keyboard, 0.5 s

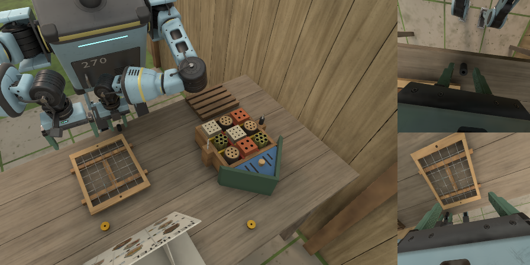R -366 651 498, 0 100 0, -90 0 -43, 110. L -311 824 703, 0 100 -1, 90 0 44, 44. Base. Camera 1651, 2 77 63, 100 -2 0

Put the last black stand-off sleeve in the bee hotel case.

L> f1 x33
